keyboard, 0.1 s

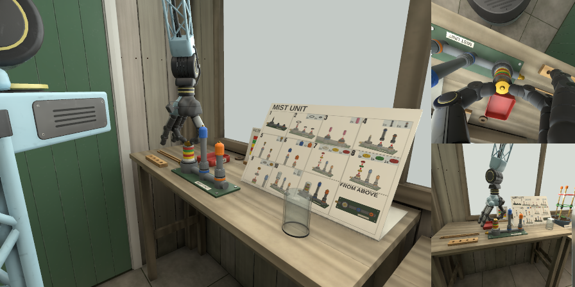R -108 193 848, -1 100 0, -83 -1 56, 22, tips 0 -25 157, 30 103 173, 0 20 159, -30 102 173. Camera 312, 0 23 97, 100 1 0

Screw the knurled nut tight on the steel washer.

> d1 e13 x15 index 0 -1 1
